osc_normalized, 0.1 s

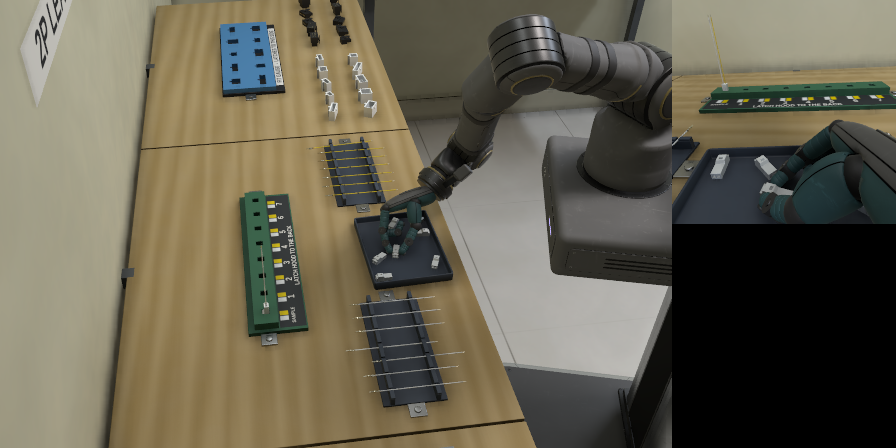R 416 115 814, 0 74 -67, 100 0 0, 2, tips 14 29 104, 13 50 105, 5 37 58. Base. Camera 364 1084 1647, 12 -77 -63, -99 -16 0

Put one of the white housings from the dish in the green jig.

[0.007, 0.001, 0.043, -0.013, -0.007, 0.000, 1.00, 0.000, 0.000, 0.000, 0.000, 0.000, 0.000, 0.000, 0.000, 0.000, 0.000, 0.000, 0.000]
